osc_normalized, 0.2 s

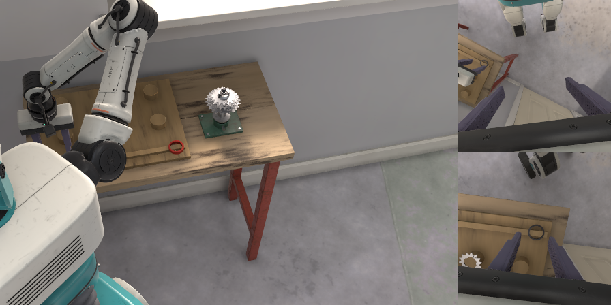R 329 -318 91, -1 -1 -100, 62 78 -2, 57. L 371 -36 394, 0 0 -100, 0 100 0, 128. Camera -546 210 1403, 32 -51 -80, -79 -61 7

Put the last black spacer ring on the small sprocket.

[0.007, 0.019, -0.082, 0.009, -0.006, 0.025, 0.12, 0.000, -0.001, 0.000, 0.000, 0.000, 0.000, -1.00]
